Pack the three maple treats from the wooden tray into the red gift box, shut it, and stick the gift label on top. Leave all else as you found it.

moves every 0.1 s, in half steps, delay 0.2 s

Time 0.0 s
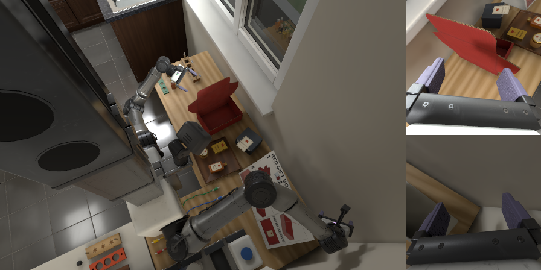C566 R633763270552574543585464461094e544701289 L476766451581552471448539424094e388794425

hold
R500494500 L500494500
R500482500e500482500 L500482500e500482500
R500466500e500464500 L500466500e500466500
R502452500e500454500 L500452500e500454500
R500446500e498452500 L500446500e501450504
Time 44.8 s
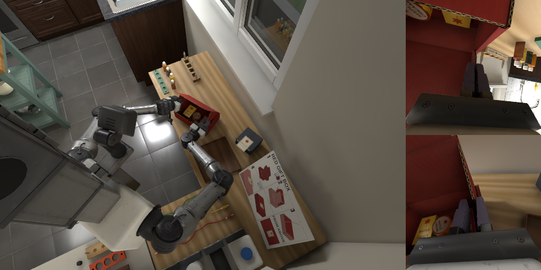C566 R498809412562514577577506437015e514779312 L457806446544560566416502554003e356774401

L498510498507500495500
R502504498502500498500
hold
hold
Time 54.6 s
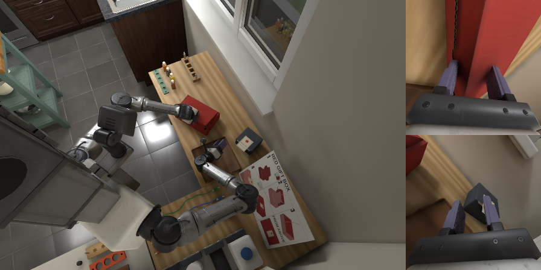C566 R521807377564514576552419471035e542761290 L478812420521593532552462577054e389752407

R536492468472498473503 L497520495470500519500
R536494468472498473500 L499520496473500518500
R538494468472498471503 L499520496477500516500
R536492470472498471500 L498514498484500509500
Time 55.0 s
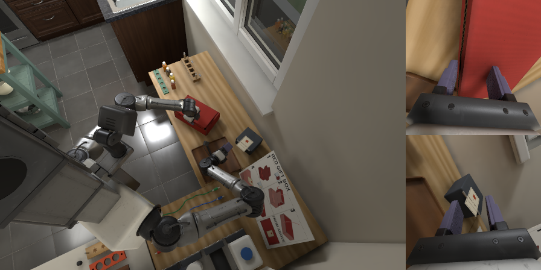C566 R529805370566516573534407490043e546754286 L477815419508599511556486582053e394752405

R536494470474498475500e515464484
R521496481482500485500e507478493 L500504498
Re502490500
hold
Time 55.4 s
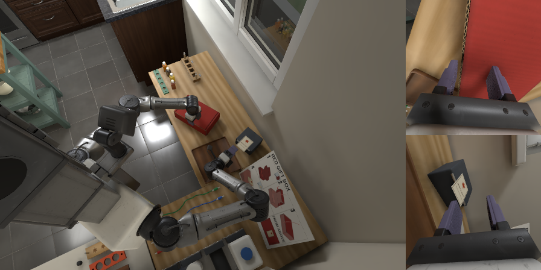C566 R536804364568517571515402510046e549748282 L477817419501600500556500583054e399753403

hold
R509524508 L501468508500500500496
R519550519 L501436520502500498481
R524560526500502500500 L504424547507500497500
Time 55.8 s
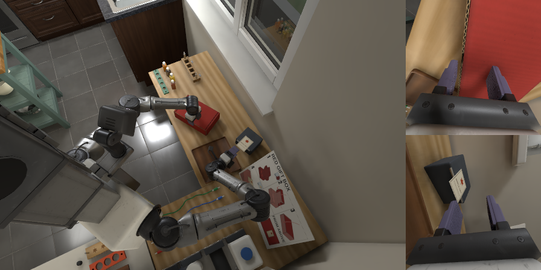C566 R537803363569518570512402513046e550746282 L477817419500600500556500583053e399753403

R524554528500502500497 L505438568509500495469
R526536527500502500500 L510446575509500493500
R528518527500500500496 L509448577509500493475
R530504527 L509446579509500493500
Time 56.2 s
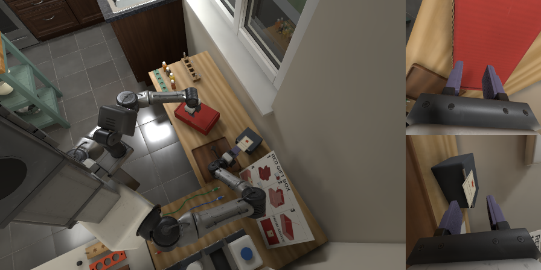C566 R542814368570518570512402513046e547752286 L478804427502600504556495583032e398747405

R526500527 L508448574509500493500e519464497
R515498517 L504470545507500495500
L501488518
R500500498
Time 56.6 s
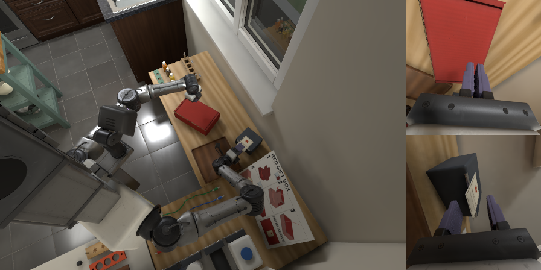C566 R548816373570518570512402512046e545753288 L480793443507599510556488582004e402740405

R500500498500500500460
R502498500500500500460
R500500500500500500467 L500500500
hold
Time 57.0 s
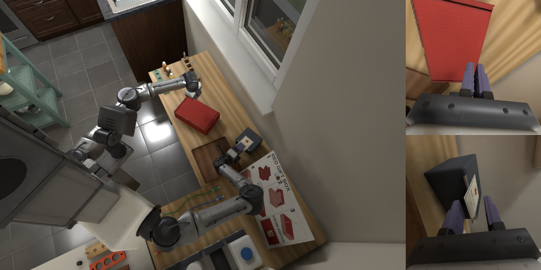C566 R548816374570518570512402513033e545753289 L480792445508599511555486582004e403739405

hold
hold
hold
hold
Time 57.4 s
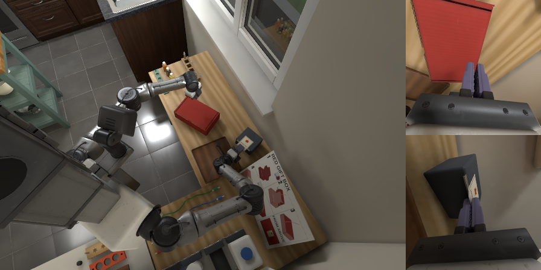C566 R549816374570518570512402513000e545753289 L480792445508599512555486582004e403739405

R495476495
R488450490 L500500502
R472426483500498502500
R458422487498496502500
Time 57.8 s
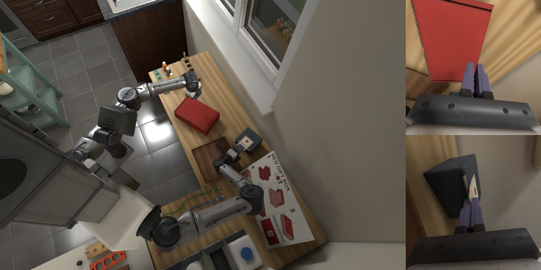C566 R548814374570518570512402513000e546752288 L480792445508599512555486582004e403739405

R436444518498494502500e498470522
R420476551498494502500e475492563
R410496574498494502500
R412504578497494504500
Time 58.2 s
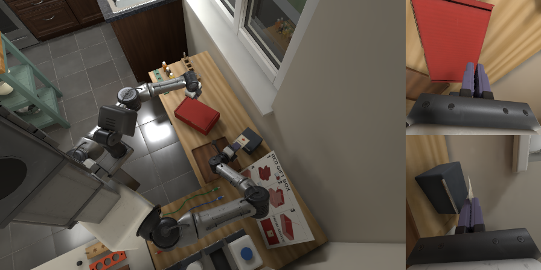C566 R540801373568519571513402514000e548744287 L480792445508599511555486582004e403739405

R414506577495494503500
R414506575496494501500
R412504576498494502500 L500500500
R412504576497492504500
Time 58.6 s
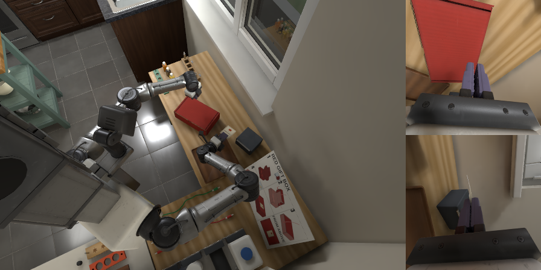C566 R522801388564522573515403517000e539747303 L480792445508599512555486582004e403739405

R414504575497492504500
R414506575497494504500
R414506575497494504500
R412504574498494502500 L500502500
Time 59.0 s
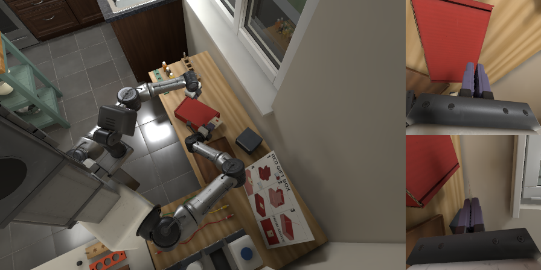C566 R504801404560525576515403520000e526751318 L480792445508599512555486582004e403739405

R412504574496492501500 L507516493498500502500
R417510571495492503500 L513530484493500505500
R442526555 L516538478491500507500
R470546535500496502500 L518538479491500505500
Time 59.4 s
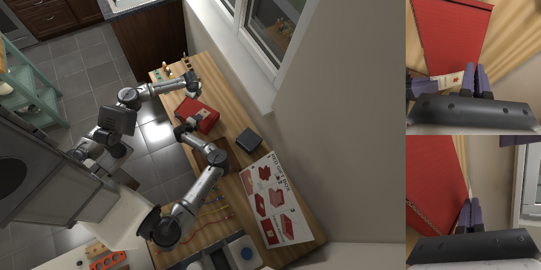C566 R486803420557527578516404522000e509754330 L480793445508599511555487582004e404740404

R489554514 L517538481493500505500
R496546499 L515534482493500505500
R501526496 L510522488
R500510498 L505508495498500502500
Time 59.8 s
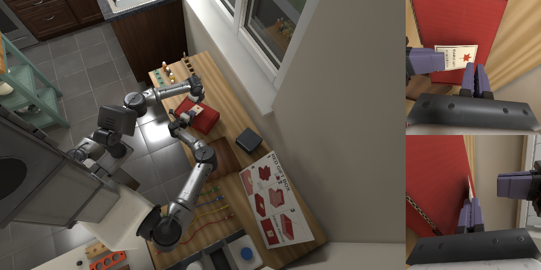C566 R477810429554529579517404524000e497759335 L484801441504600505556494583004e411744400

hold
L500498502
L500502500
L500522500
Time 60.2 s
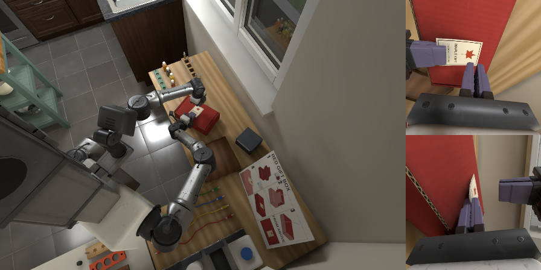C566 R477814428554529579517404524000e496761334 L485804439502600503556497583004e414745398

L500544500
L500554500
L500552500
L500542502
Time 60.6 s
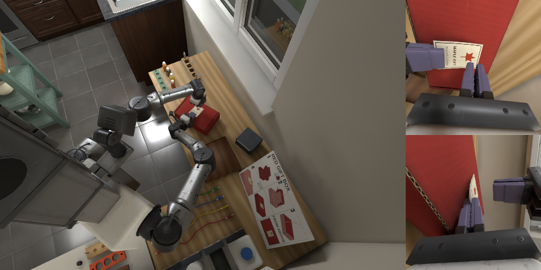C566 R477814428554529579517404524000e496761334 L485808439502600503556497583004e415747396

R500500500500500500510 L500532502
R500500500498500500507 L500516500
hold
R500500500500500500500
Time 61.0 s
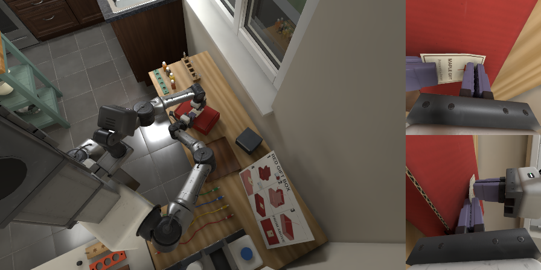C566 R477814428554529579517404524000e496761334 L485817440502600503556497583005e419752392

R499500496500500500504
R489496482
R479492466500500500510
R474488447
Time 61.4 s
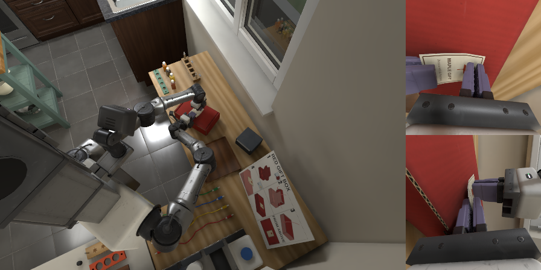C566 R477814428554529579516404524005e496761334 L485817440502600503556497583004e420752392

R473484433500500500516 L498504498
R475480423 L499494492
R475478419500500500508 L497486483
R477478419 L493488468
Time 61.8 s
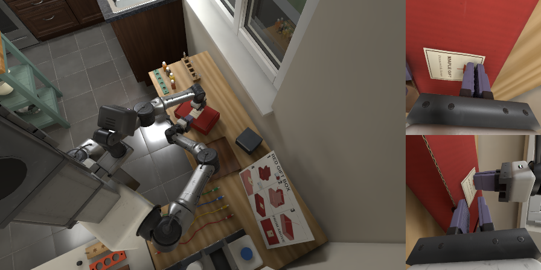C566 R472811418554530579517404525022e501760332 L485817440502600503556497583004e419752392

R478480425 L489498458e448496534
R486488451 L492512466e468502519
L494520487500500500540
L500514498500500500540
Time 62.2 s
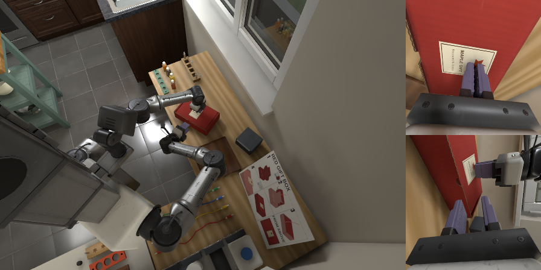C566 R467807402553530579517405525030e508759329 L484815434502600503556496583004e411752398

L500506502500500500540
L500506502500500500540
R500500498 L500508500500500500540
R498500498 L499508496498500500540
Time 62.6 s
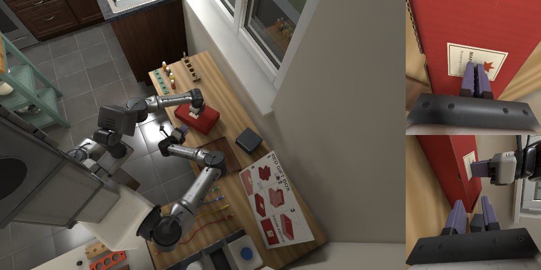C566 R467806399554530579516404525030e508759329 L483817432502600503556496583008e410752399

L497508495498500500536
hold
hold
hold
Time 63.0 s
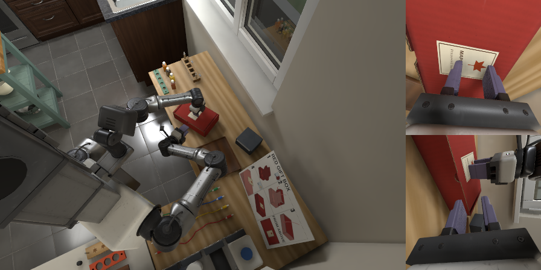C566 R467806399554530579516404525030e508759329 L484817432502600502556497583044e410752398

L499506496500500500500
L496500497
L492492501
L480490513
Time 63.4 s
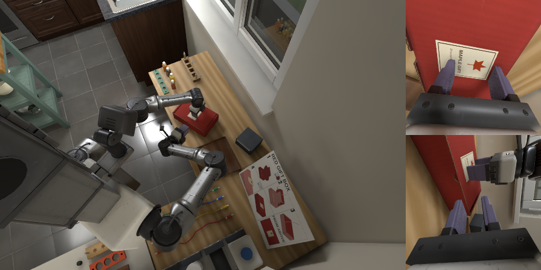C566 R467806399554530579516404524030e508759329 L483817432502600503556497583061e410752398

L470496523
L477508516
L491514505
L502512498
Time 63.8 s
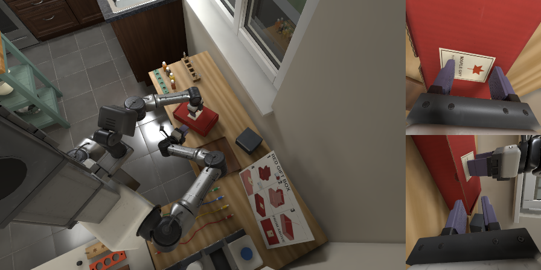C566 R467806399554530579516404525030e508759329 L480816435502600503556497583062e406752401

L502508498500500500460
L502508498500500500460
L502508498500500500460
hold
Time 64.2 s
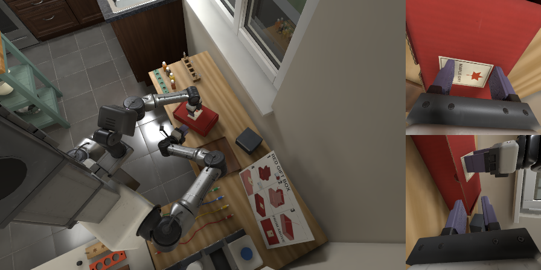C566 R466806399554530579517404525030e508759329 L478817435502600502556497583063e405752401

L502508498500500498460
L499508496500500500460
L497508495500500500466
hold
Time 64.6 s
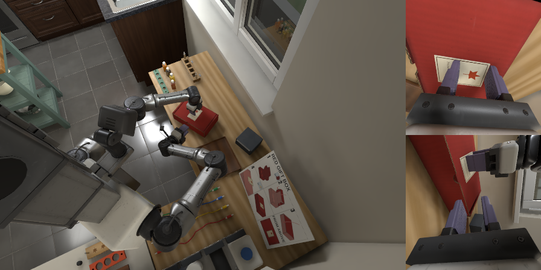C566 R467806399554529579516404524030e508759329 L479817436502600503556497583043e406752400

hold
hold
hold
hold
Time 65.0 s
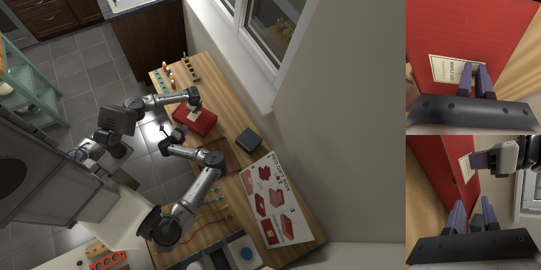C566 R466806399554530579517404525030e508759329 L479817435502600503556497583009e406752401

L492472499502500498504
L484436501507500495518
L466414506514500490500
L450418510518500487533e404456543
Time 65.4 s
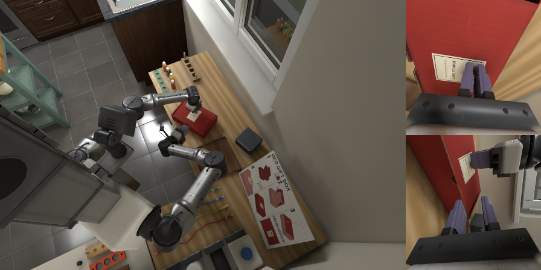C566 R467806399554530579516404525030e508759329 L478814435502600504556495583007e404752402

L442424508521500485500e396452537
L444432505521500485500e406462527
L465456504514500490500
L488482502
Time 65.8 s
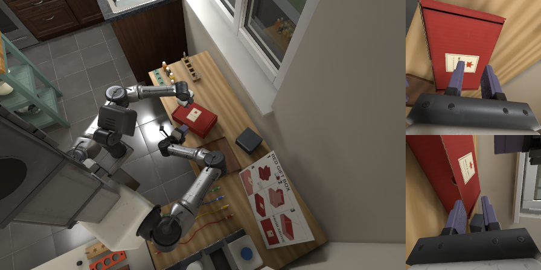C566 R466806399553530579517404525030e508759329 L468797437512598518555479581036e386742410

hold
hold
hold
hold
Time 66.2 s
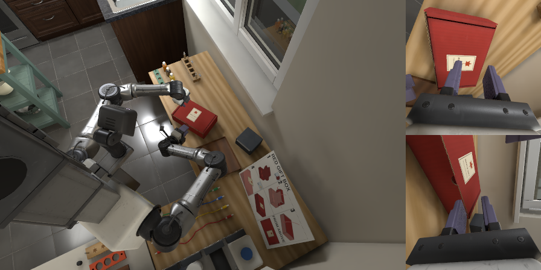C566 R467806399554530579516404525030e508759329 L465793437515596522554474580040e378740412

hold
hold
hold
hold
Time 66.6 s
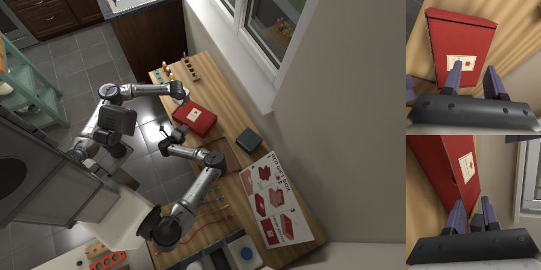C566 R467806399554530579516404525030e508759329 L465793437515597521554474580040e378740412

hold
hold
hold
hold
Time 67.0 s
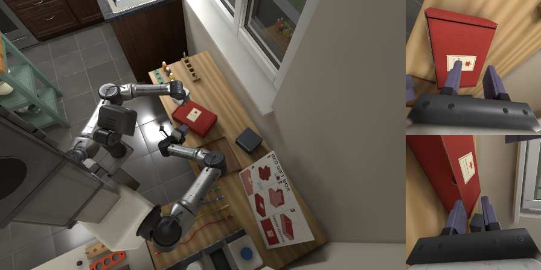C566 R467806399554530579516404525030e508759329 L465793437515597521554474580040e378740412

done
